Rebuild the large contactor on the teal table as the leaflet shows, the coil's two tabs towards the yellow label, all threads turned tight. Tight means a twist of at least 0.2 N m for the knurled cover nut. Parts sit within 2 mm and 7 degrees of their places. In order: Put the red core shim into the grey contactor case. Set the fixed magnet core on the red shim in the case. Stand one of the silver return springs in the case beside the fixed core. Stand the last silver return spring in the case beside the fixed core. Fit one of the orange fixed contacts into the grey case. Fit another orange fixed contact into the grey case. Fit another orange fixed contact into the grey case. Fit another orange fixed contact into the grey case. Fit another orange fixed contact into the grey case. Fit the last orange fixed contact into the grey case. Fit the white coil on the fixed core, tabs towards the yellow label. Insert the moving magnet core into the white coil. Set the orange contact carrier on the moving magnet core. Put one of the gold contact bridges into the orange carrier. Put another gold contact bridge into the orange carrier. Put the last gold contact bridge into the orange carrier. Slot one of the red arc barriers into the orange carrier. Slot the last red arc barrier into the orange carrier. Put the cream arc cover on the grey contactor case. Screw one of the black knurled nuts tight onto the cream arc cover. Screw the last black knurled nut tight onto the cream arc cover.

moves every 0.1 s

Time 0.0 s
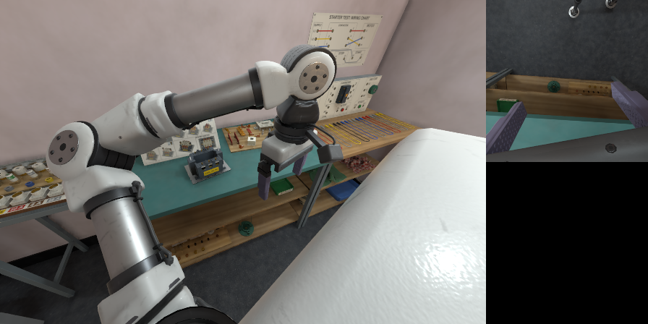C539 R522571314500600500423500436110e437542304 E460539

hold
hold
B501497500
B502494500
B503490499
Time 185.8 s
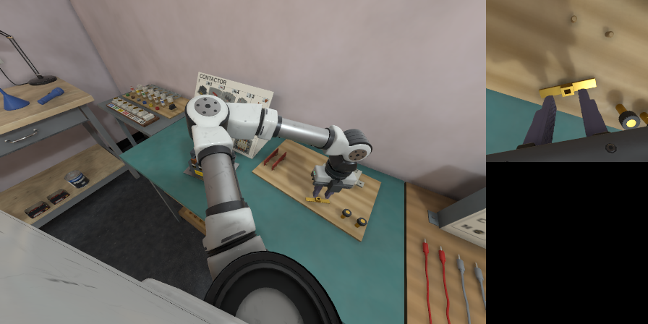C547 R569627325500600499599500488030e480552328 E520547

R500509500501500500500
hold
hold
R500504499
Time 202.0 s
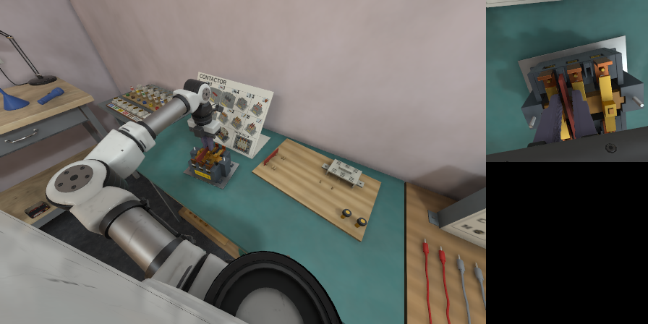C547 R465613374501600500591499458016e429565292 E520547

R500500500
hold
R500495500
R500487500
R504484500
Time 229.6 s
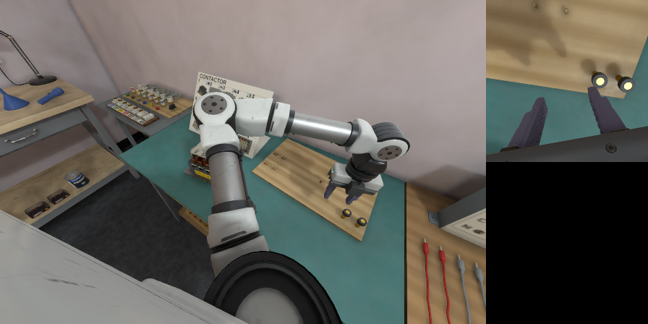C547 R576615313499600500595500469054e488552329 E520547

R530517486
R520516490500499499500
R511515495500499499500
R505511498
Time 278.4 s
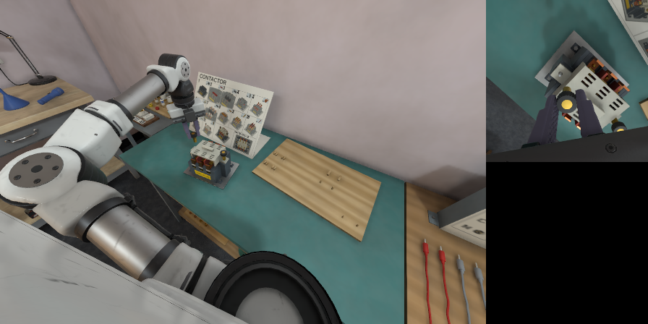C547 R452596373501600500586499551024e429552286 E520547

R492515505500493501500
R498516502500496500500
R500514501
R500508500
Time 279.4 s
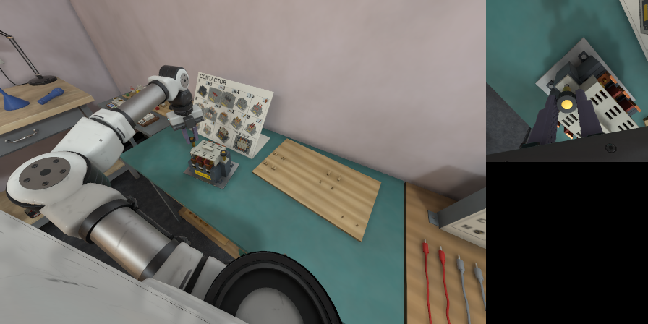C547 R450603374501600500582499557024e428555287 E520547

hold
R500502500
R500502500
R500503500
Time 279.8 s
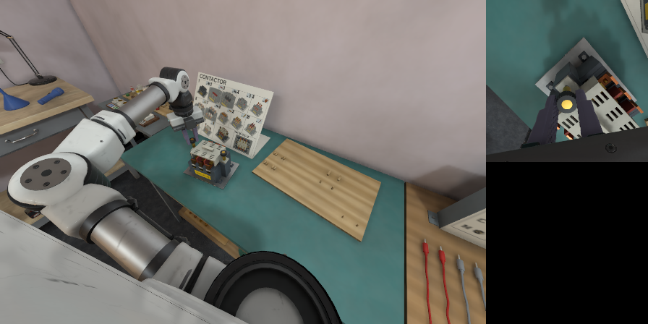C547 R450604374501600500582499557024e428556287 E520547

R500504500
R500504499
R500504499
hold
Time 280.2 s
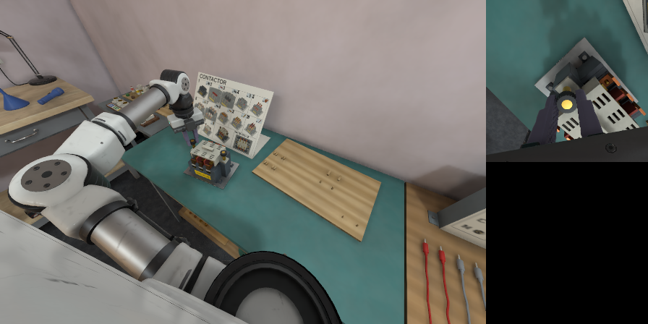C547 R450606374501600501582499557024e428557286 E520547

hold
R500500500
hold
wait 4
R501500500499524500500
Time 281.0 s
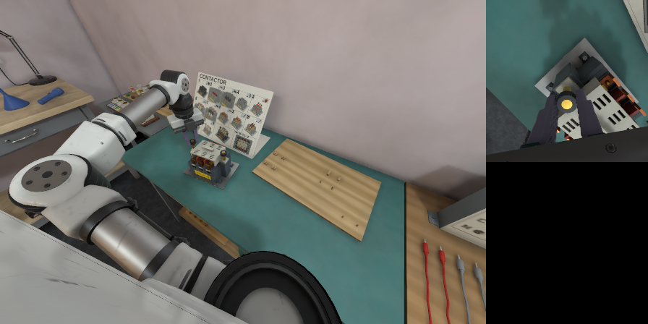C547 R450606374501600500584499554024e428557286 E520547

R501500500499547500500
R501500500500557500500
R501500500500558499500
R501500500500558500500
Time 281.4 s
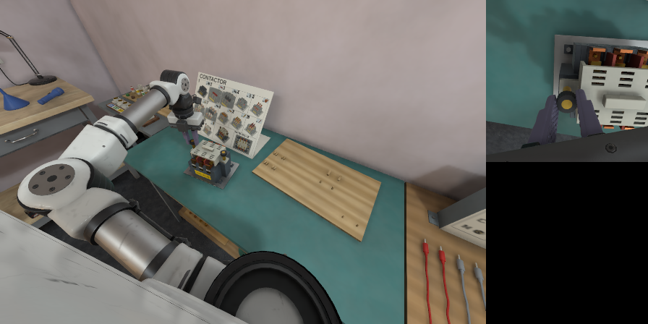C547 R450606374501600500597499475024e427559287 E520547

R501500500500558500500
R501500500500558499500
R501500500500558500500
R501500500500558500500
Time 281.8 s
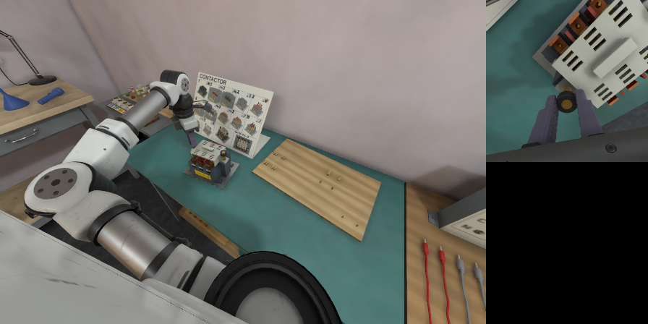C547 R450606374501600500545500411024e427562287 E520547

R502500500499559500500
R502500500499559500500
R502500500500558499500
R502500500500558499500
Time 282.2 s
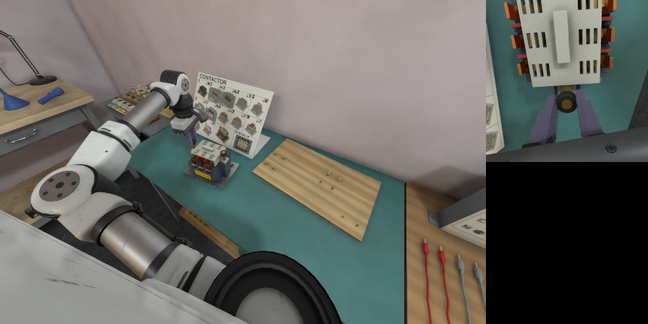C547 R450606374501600500463501407024e427564288 E520547

R502500500499558500500
R502500500500558500500
R502500500500558500500e500507502
R502500500500558500500
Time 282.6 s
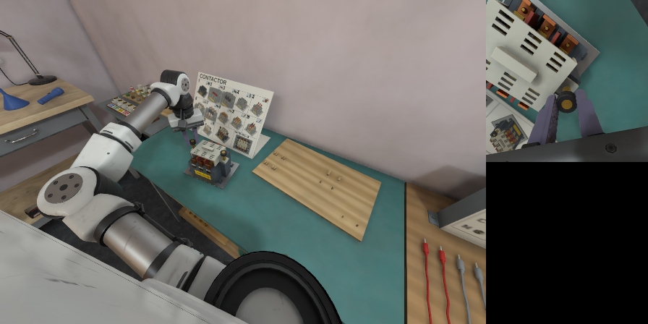C547 R450606374501600500406501467024e427566288 E520547

R502500500500555500500
R501500500500535500500
R501500500500513500500
hold
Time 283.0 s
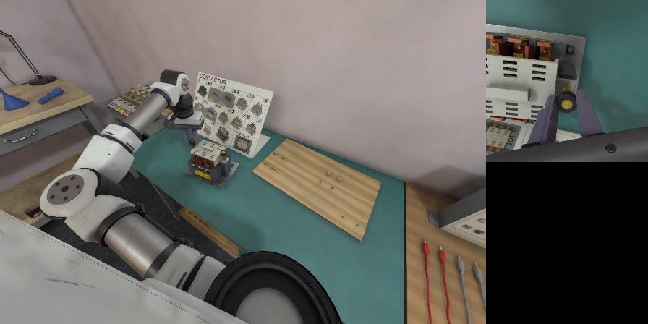C547 R450606374501600500400501508024e427567288 E520547

hold
R502500500500500500510
R502500500500500500509
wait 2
R500500500500495500500
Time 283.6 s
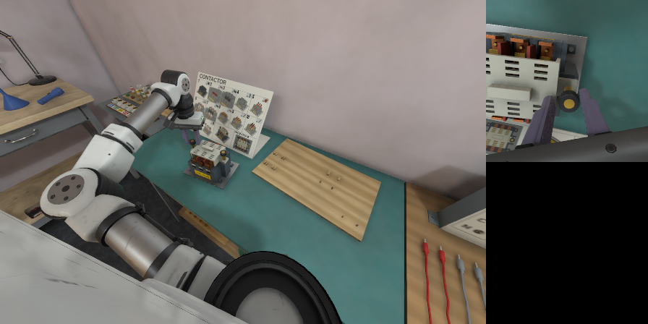C547 R450606374501600500400501508033e427567289 E520547

R499500500500475500500
R499500500500453500500e501485498
R499500500500442500500
R500499499500440500500
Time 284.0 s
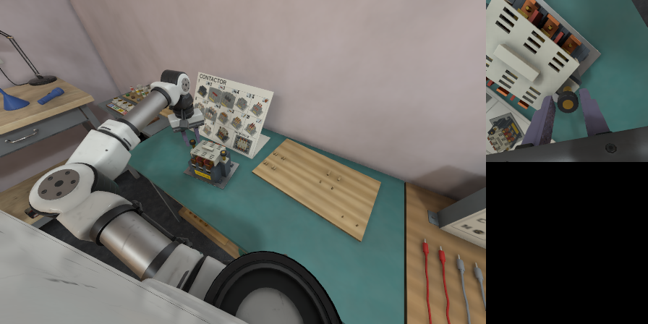C547 R450606374500600500417500444033e427563288 E520547

R500500499500440499500
R500500500500440499500
R500500500500439500500
R500500500500439500500e502488499
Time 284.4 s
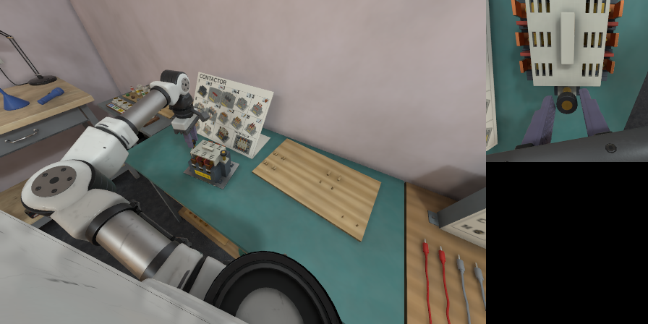C547 R450606374501600500480500402033e427561287 E520547

R500500500500440500500
R499500500500440500500
R500500500500440500500
R500500500500440500500
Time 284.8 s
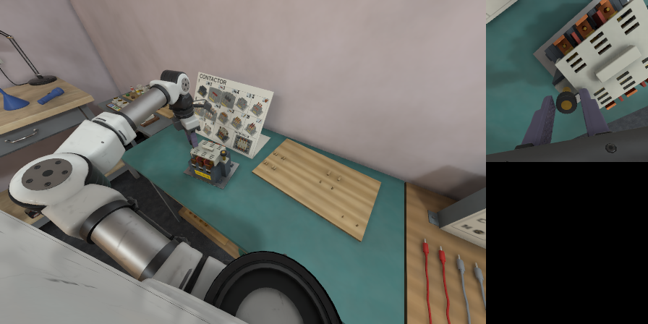C547 R450606374501600500571499430033e428556287 E520547

R500500500500440500500e501496500
R500500500500439500500
R500500500500439500500
R500500500500440500500
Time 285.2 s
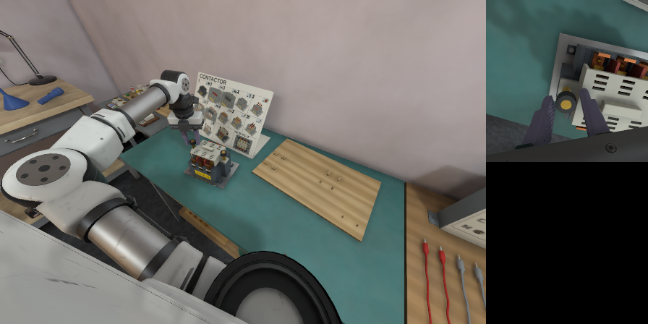C547 R450606374501600500599499511033e429553286 E520547

R499500500500440500500
R499500500500440500500
R500500500500440500500
R500500499500440500500
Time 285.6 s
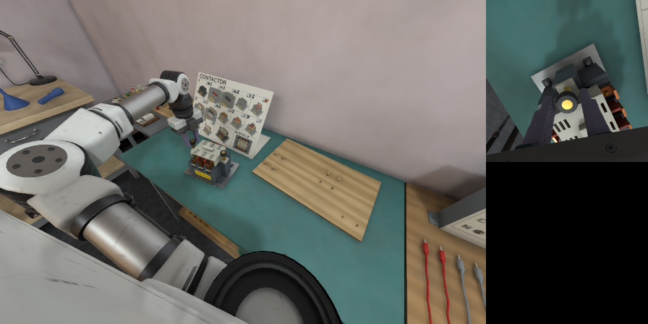C547 R450606374501600500555499583033e430549286 E520547

R500500500500440500500e501496499
R500500500500439500500e498506501
R500500500500439500500e498506501
R500500500500440500500
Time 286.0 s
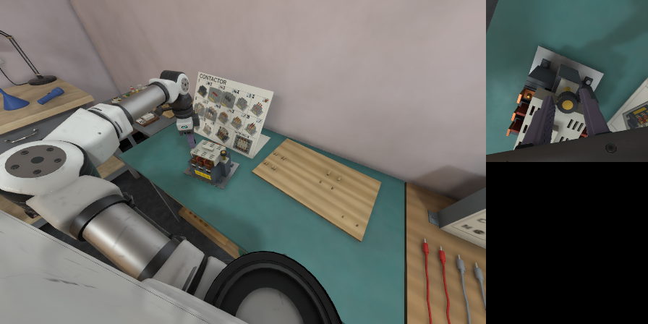C547 R450606374501600500470500595033e430549285 E520547

R500500500500440500500
R500500500499444500500
R500500500499464500500
R500500500
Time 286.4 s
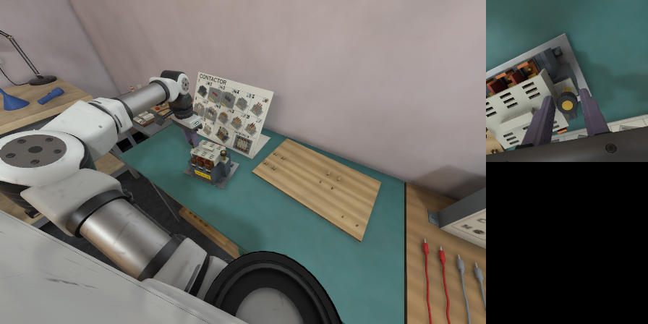C547 R450606374501600500419501558033e432544285 E520547

R500500500500498500500
hold
R500500500500500500480
hold
hold
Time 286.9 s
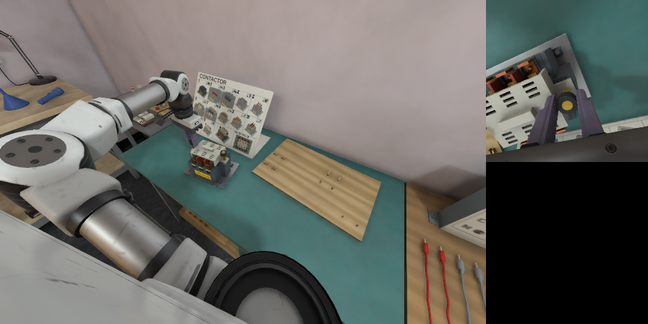C547 R450606374501600500418501558025e432544285 E520547

hold
R500500500500504500500
R500500500500525500500
R500500500500547500500
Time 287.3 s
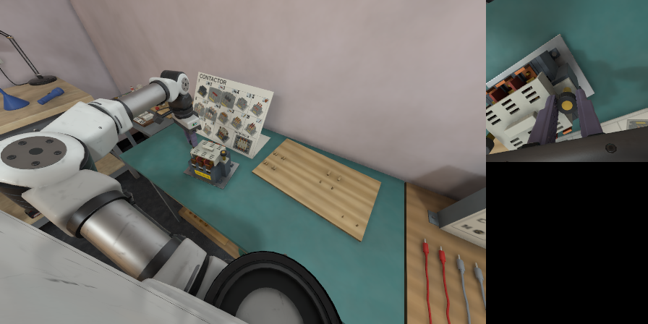C547 R450606374501600500435501576024e432545286 E520547

R501500500500558500500
R501500500500560500500
R501500500500561500500
R501500500500561499500
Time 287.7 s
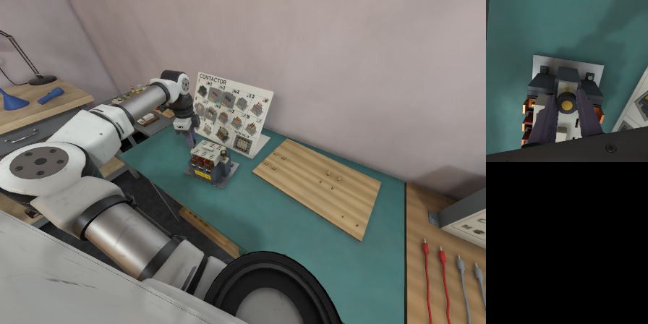C547 R450606374500600500506500600024e430550286 E520547

R501500499500561499500e495515501
R501500499500561499500
R501499499500560500500
R501499499500560500500
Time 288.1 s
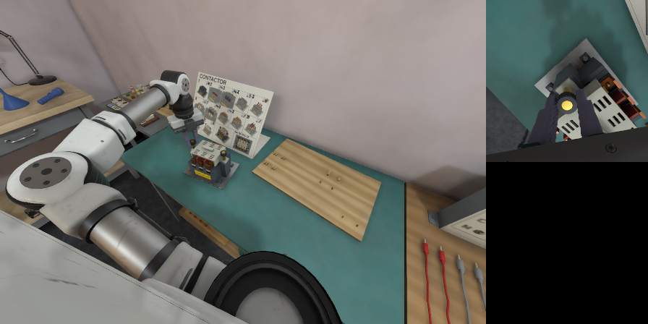C547 R450607374500600500587500550024e428555286 E520547

R501499499500561499500
R501499499500561499500
R501499499500561500500
R501499499500560500500
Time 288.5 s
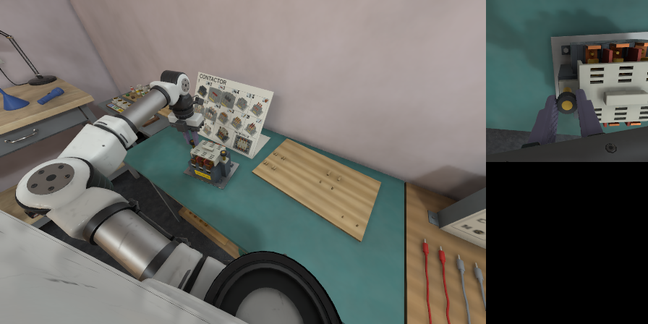C547 R450607374501600500597499474024e427559287 E520547

R501499499500560500500
R501499499500561500500
R501499499500561500500
R501499499500561500500
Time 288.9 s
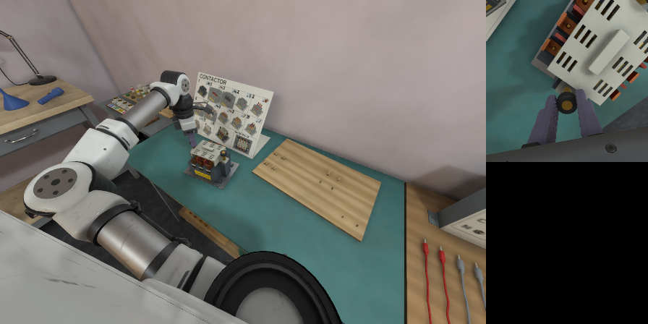C547 R450607374501600500541500409024e427562287 E520547

R501499500500561500500
R501499500500561500500
R501499500500560500500
R501499500500560500500
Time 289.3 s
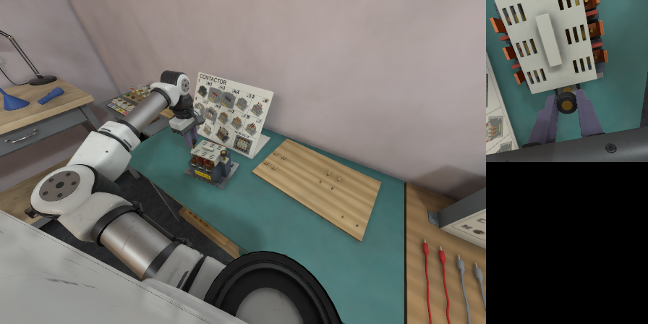C547 R450607374501600500446501416024e427564288 E520547

R501499500500561500500e500507502
R501499500500561500500
R501499501500561500500
R501499501500557500500
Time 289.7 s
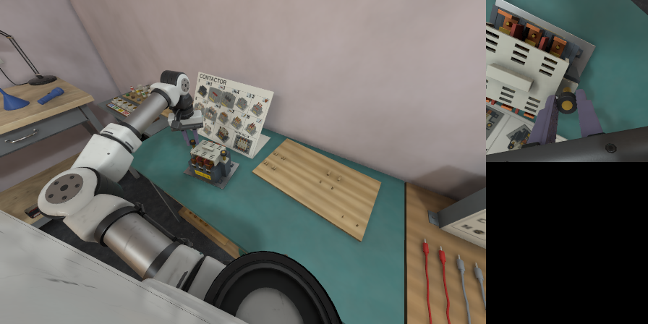C547 R450607374501600500401501488024e427567288 E520547

R501499501500536500500
hold
R501498501501502500500
hold
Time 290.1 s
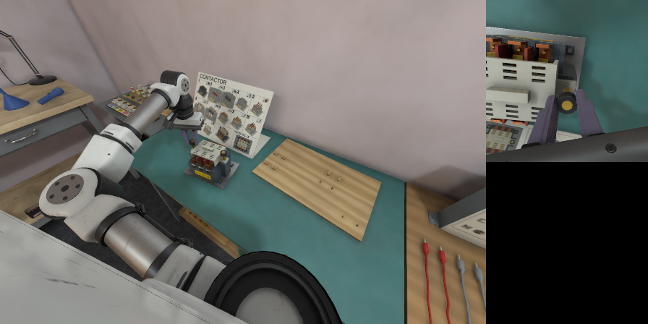C547 R450607374501600500401501510024e427567288 E520547

hold
R502498501500500500510
R502498501500500500508
hold
hold
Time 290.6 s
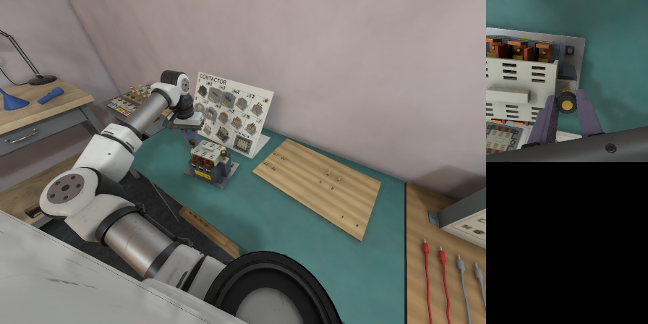C547 R450607374501600500401501511030e427567289 E520547

R500499500
hold
R499501500500495500500
R500500500500475500500
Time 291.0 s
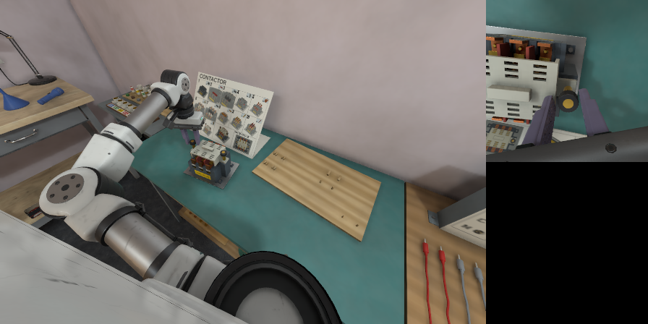C547 R450606374501600500400501508032e427567289 E520547

R500500500500453500500
R500500500500442500500
R500500500500440500500
R500500500500439500500
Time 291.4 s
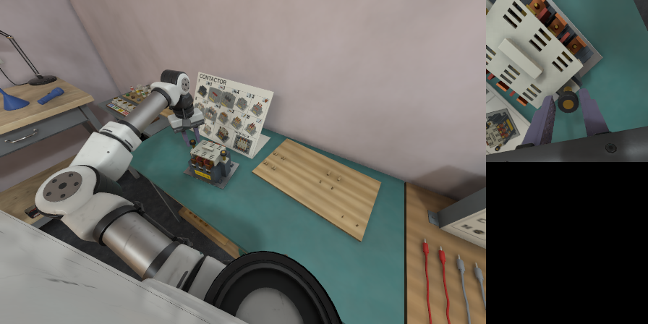C547 R450606374501600500423501437032e427565288 E520547

R500500500500439500500
R500500500500440500500
R500500500500440500500e500498499
R500500500500439500500
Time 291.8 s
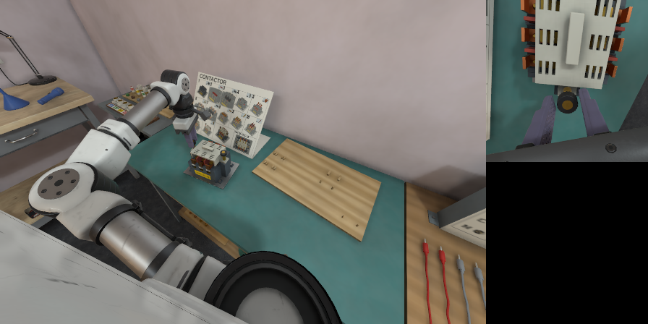C547 R450606374501600500500500400032e427563288 E520547

R500500500500439500500
R500500500500440500500
R500500500500440500500
R500500500500439500500
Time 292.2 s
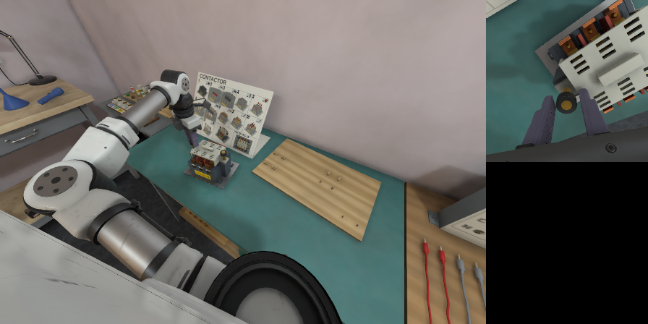C547 R450606374501600500578499437032e427561288 E520547

R499500500500439500500
R499500500500439500500
R500500499500440500500
R500500499500440500500
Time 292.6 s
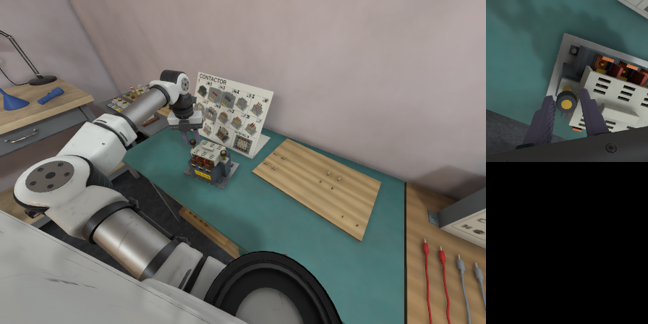C547 R450606374501600500598499521032e428557287 E520547

R500500500500439500500
R500500500500439500500
R500500500500440500500
R500500500500440500500
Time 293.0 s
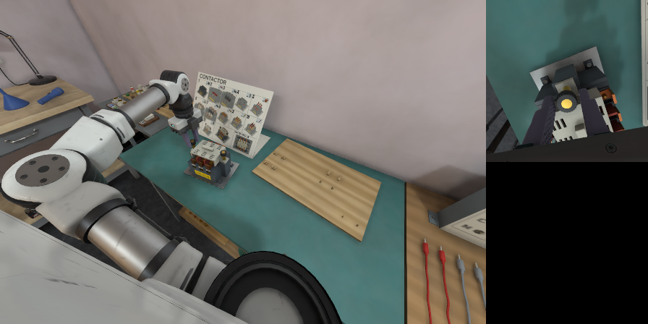C547 R450606374501600500546499589032e429553286 E520547

R500500500500439500500
R500500500499439500500
R499500500499440500500
R499500500500440500500
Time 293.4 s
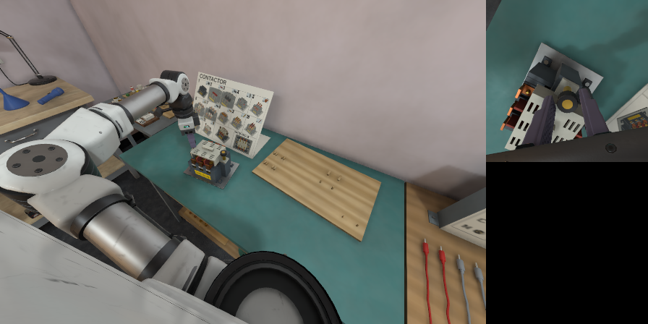C547 R450606374501600500460501592032e431548286 E520547

R500500499500443500500e503490499
R500499500500464500500
R500500500500487500500
hold
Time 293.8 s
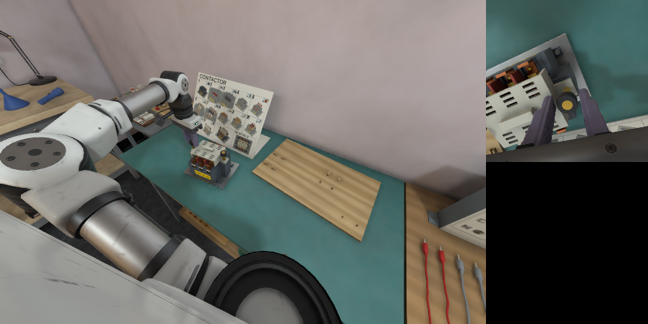C547 R450607374501600500419501558032e431545285 E520547

R500500500500500500500
hold
R500500500500500500480
hold
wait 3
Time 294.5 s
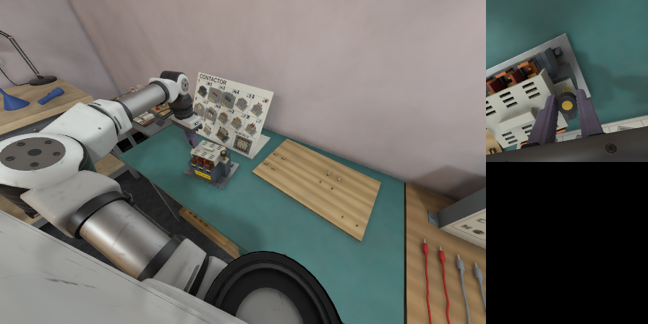C547 R450607374501600500418501558025e431545285 E520547

hold
R501500500500504500500
R501500500500525500500
R501500500500547500500
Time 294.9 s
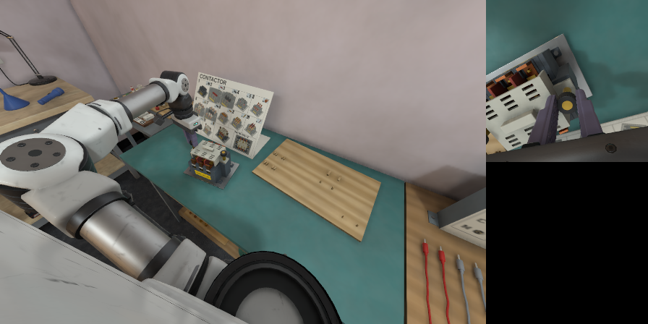C547 R450607374501600500422501563024e431546285 E520547

R501500500500558500500
R501500500500561500500
R501500500500561500500
R502500500500561500500
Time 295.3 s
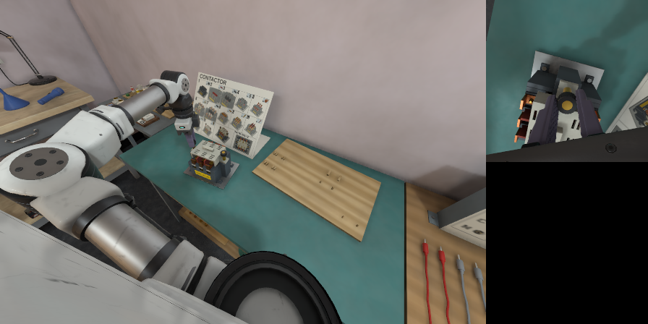C547 R450607374501600500505500600024e430551286 E520547

R502500499500561499500
R502499499500562499500
R502499499500562499500
R502499499500561500500e497514502
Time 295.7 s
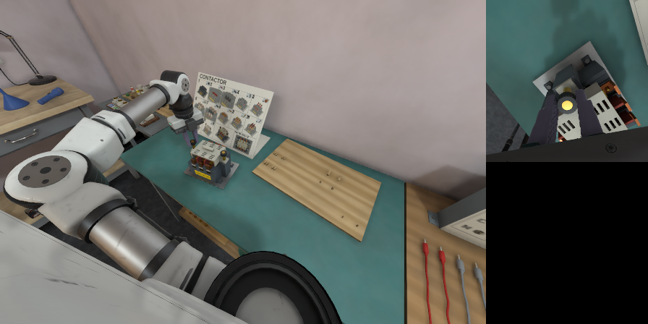C547 R450607374501600500581499559024e428555286 E520547

R502499499500561500500
R501499499500561499500
R501499499499561500500
R501499499499561500500
